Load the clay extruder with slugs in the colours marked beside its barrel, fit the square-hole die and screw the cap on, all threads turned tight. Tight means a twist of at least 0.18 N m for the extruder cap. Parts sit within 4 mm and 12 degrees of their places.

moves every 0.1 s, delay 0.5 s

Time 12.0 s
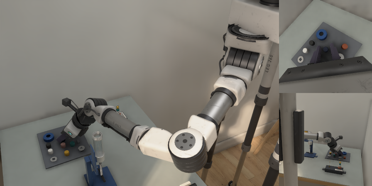C533 R428679443435574518527500596025e535626373

R500500500
hold
R500500500500500500505
hold
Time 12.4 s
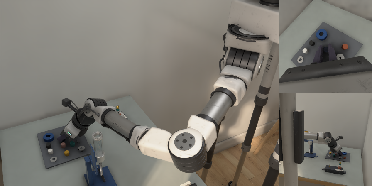C533 R428679443435574518527500596018e535626373

hold
R500489499500498500500
R501477498500496500500
R506464495500493500500
R512458491500492500500
R519456483500490500500e511481485
R525458478500490500500e516479482
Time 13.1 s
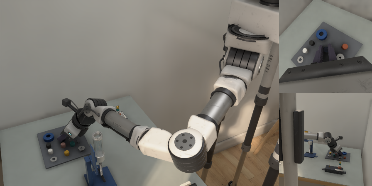C533 R428678443435574517526500597017e535626373

R530461475500490500500
R531462475500490500500
R531462474500489500500
R531463474500489499500
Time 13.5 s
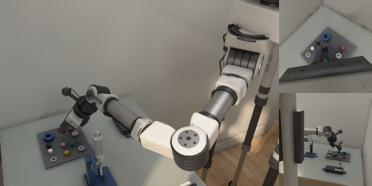C533 R432662439433574510515500599017e537620370

R532463474500490499500
R532463473500490499500
R533464473500489500500
R534465472500489500500
